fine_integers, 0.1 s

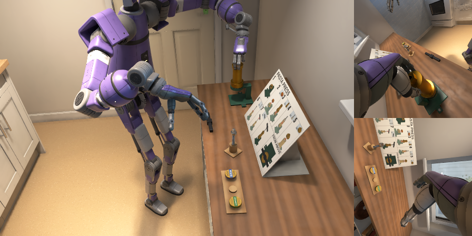R 537 -369 371, 57 -40 -72, 57 82 0, 96, tips 15 -12 123, 21 106 124, 4 106 125, -13 107 122. L 400 298 226, 0 0 -100, -36 93 0, 50, tips 15 -15 124, 24 -80 125, 6 -80 125, -10 -42 57. Base. Camera 1013 -1019 1014, -49 62 -61, 82 56 -9
53734,-36871,37118,7158,22830,-2896,9600,1499,-1205,12306,2111,10565,12424,395,10633,12532,-1255,10669,12163,40030,29835,22646,5691,-30894,-67,5022,1455,-1458,12435,2381,-7959,12497,581,-7999,12492,-973,-4203,5665,0,0,0

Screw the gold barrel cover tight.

53708,-36896,37108,7161,22831,-2895,9600,1492,-1200,12307,2112,10562,12425,393,10631,12533,-1256,10666,12164,39935,29757,22635,-1131,-31403,-66,3527,1743,-4367,11823,2248,-6413,12235,575,-6409,12098,-1073,-4303,5565,1,-2,0
